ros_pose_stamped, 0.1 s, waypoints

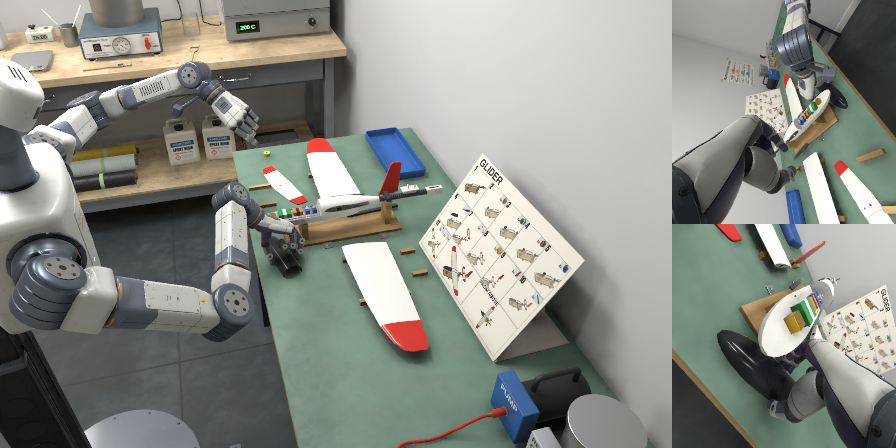R 563 46 18, 3 -34 -94, 100 5 1, 49, tips 15 13 125, 23 78 126, 6 76 126, -10 40 66, -22 39 60. L 579 300 238, 58 -4 -81, -4 100 -7, 13, tips 15 -28 124, 15 -67 125, 6 -44 74, -10 -40 66, -21 -39 60. Base. Camera 228 -1019 1000, 33 71 -62, 91 -42 -1
right_pose: {position: {x: 0.5629, y: 0.0462, z: 0.0177}, orientation: {x: 0.678, y: 0.715, z: -0.115, w: 0.127}}
right_gripper: {position: 0.0487}
right_thumb: {thumb_x: 0.0152, thumb_y: 0.0134, thumb_z: 0.1246}
right_index: {index_x: 0.0232, index_y: 0.0781, index_z: 0.1256}
right_middle: {middle_x: 0.0064, middle_y: 0.0761, middle_z: 0.1256}
right_ring: {ring_x: -0.0099, ring_y: 0.0399, ring_z: 0.0663}
right_little: {little_x: -0.0216, little_y: 0.0389, little_z: 0.0600}
left_pose: {position: {x: 0.5785, y: 0.3000, z: 0.2380}, orientation: {x: -0.028, y: 0.952, z: -0.029, w: 0.304}}
left_gripper: {position: 0.0126}
left_thumb: {thumb_x: 0.0146, thumb_y: -0.0275, thumb_z: 0.1237}
left_index: {index_x: 0.0153, index_y: -0.0666, index_z: 0.1252}
left_middle: {middle_x: 0.0062, middle_y: -0.0436, middle_z: 0.0744}
left_ring: {ring_x: -0.0098, ring_y: -0.0401, ring_z: 0.0663}
left_little: {little_x: -0.0214, little_y: -0.0394, little_z: 0.0596}
base: {forward: 0.0000, left: 0.0000, turn_left: 0.000}

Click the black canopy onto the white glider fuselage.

right_pose: {position: {x: 0.5622, y: 0.0464, z: 0.0376}, orientation: {x: 0.674, y: 0.718, z: -0.120, w: 0.125}}
right_gripper: {position: 0.0452}
right_thumb: {thumb_x: 0.0153, thumb_y: 0.0135, thumb_z: 0.1246}
right_index: {index_x: 0.0235, index_y: 0.0701, index_z: 0.1257}
right_middle: {middle_x: 0.0063, middle_y: 0.0762, middle_z: 0.1257}
right_ring: {ring_x: -0.0099, ring_y: 0.0400, ring_z: 0.0664}
right_little: {little_x: -0.0214, little_y: 0.0389, little_z: 0.0601}
left_pose: {position: {x: 0.5787, y: 0.3000, z: 0.2380}, orientation: {x: -0.027, y: 0.952, z: -0.026, w: 0.305}}
left_gripper: {position: 0.0127}
left_thumb: {thumb_x: 0.0147, thumb_y: -0.0273, thumb_z: 0.1238}
left_index: {index_x: 0.0152, index_y: -0.0663, index_z: 0.1251}
left_middle: {middle_x: 0.0063, middle_y: -0.0434, middle_z: 0.0742}
left_ring: {ring_x: -0.0099, ring_y: -0.0400, ring_z: 0.0662}
left_little: {little_x: -0.0212, little_y: -0.0394, little_z: 0.0597}
base: {forward: -0.0004, left: 0.0001, turn_left: 0.000}
